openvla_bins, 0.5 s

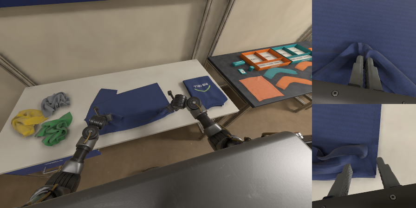R 109 23 867, -15 17 97, 76 -62 22, 48. L -375 96 862, -17 -5 98, 96 -22 16, 6. Base. Head -14 54. Camera 1601, 0 -58 -81

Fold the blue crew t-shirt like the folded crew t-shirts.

128 125 126 118 109 58 117 128 128 128 128 128 128 16 128 128 128 128 128
